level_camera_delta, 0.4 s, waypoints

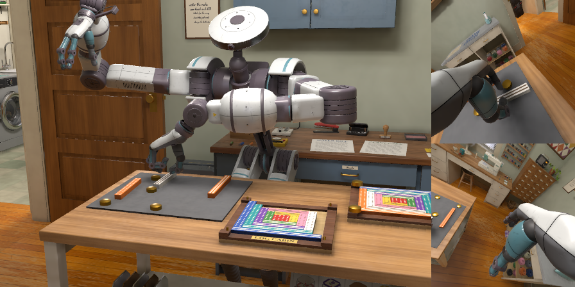R -488 125 1848, 0 100 0, -46 0 -89, 119, tips 21 -14 152, 30 130 154, 6 130 155. L -177 489 1653, -3 100 1, 97 3 -24, 12, tips 24 -35 134, 26 -81 135, 9 -55 92. Base. Camera 1383, 0 23 97, 100 1 0

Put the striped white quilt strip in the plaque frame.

R500500500t500500500 L498515499499501500501t500500500i500501500m500500499 B500500500
